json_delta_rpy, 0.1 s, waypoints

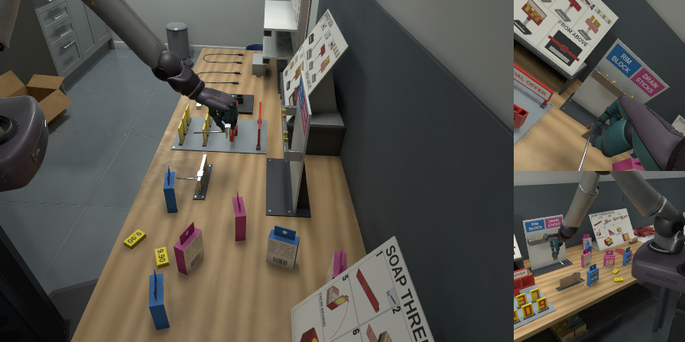R 607 88 185, 19 -7 -98, 91 -35 20, 5, tips 15 31 124, 16 58 125, 6 45 63, -10 43 56, -22 42 51. Camera 382 -717 702, 29 72 -63, 94 -34 4

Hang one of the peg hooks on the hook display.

{"arm": {"position": {"x": 93.2, "y": -23.5, "z": 63.7}, "rotation": {"roll": 0.0, "pitch": -0.2, "yaw": 0.1}, "grip": 0.00, "thumb": {"thumb_x": 0.3, "thumb_y": 12.7, "thumb_z": -4.2}, "index": {"index_x": 2.1, "index_y": -13.3, "index_z": -4.9}, "middle": {"middle_x": 0.0, "middle_y": 0.0, "middle_z": -0.1}, "ring": {"ring_x": -0.1, "ring_y": 0.2, "ring_z": -0.3}, "little": {"little_x": 0.7, "little_y": -0.8, "little_z": 0.7}}}
